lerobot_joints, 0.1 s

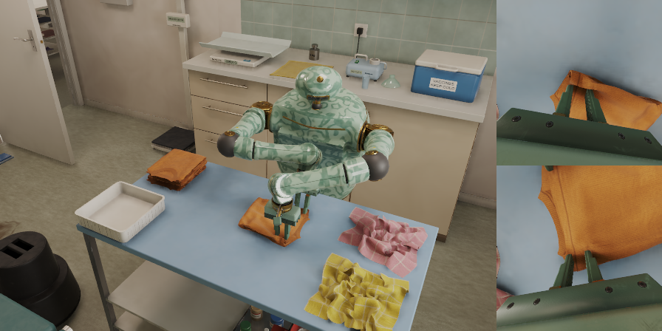R joints 111 1 -92 113 -136 112 74, 411 60 27, 24 0 -97, 1 -100 0, 22. L joints 122 15 -109 82 -99 95 35, 570 57 26, -6 0 -100, 2 -100 0, 24. Torso joints 166. Base. Camera 1617 509 1001, -75 -41 -52, -48 88 -2
{"right_j1.pos": 111.4, "right_j2.pos": 1.1, "right_j3.pos": -91.7, "right_j4.pos": 112.5, "right_j5.pos": -136.4, "right_j6.pos": 112.3, "right_j7.pos": 74.3, "right_grip.pos": 20, "left_j1.pos": 121.6, "left_j2.pos": 15.2, "left_j3.pos": -108.7, "left_j4.pos": 82.1, "left_j5.pos": -99.1, "left_j6.pos": 94.5, "left_j7.pos": 34.7, "left_grip.pos": 22, "t1.pos": 165.9, "forward.pos": 0.0, "left.pos": 0.0, "turn_left.pos": 0.0}

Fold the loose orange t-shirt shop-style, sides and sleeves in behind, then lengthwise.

{"right_j1.pos": 111.3, "right_j2.pos": 1.1, "right_j3.pos": -91.8, "right_j4.pos": 112.4, "right_j5.pos": -136.5, "right_j6.pos": 112.2, "right_j7.pos": 74.3, "right_grip.pos": 20, "left_j1.pos": 121.5, "left_j2.pos": 15.1, "left_j3.pos": -108.7, "left_j4.pos": 82.1, "left_j5.pos": -99.2, "left_j6.pos": 94.3, "left_j7.pos": 34.9, "left_grip.pos": 22, "t1.pos": 165.9, "forward.pos": 0.1, "left.pos": 0.2, "turn_left.pos": 0.0}
